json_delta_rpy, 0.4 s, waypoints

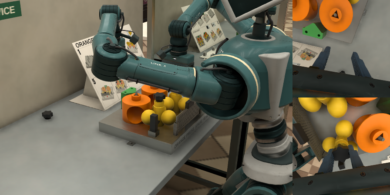R 310 -30 150, 0 0 -100, 100 -10 0, 35. L 483 139 210, 0 0 -100, -4 100 0, 54. Base. Camera -236 1103 644, 47 -79 -40, -86 -52 1

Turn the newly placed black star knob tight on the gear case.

{"right": {"position": {"x": 1.2, "y": 0.2, "z": 0.9}, "rotation": {"roll": -0.5, "pitch": -0.2, "yaw": -49.8}, "grip": 0.00}, "left": {"position": {"x": 0.3, "y": 0.0, "z": -0.3}}}
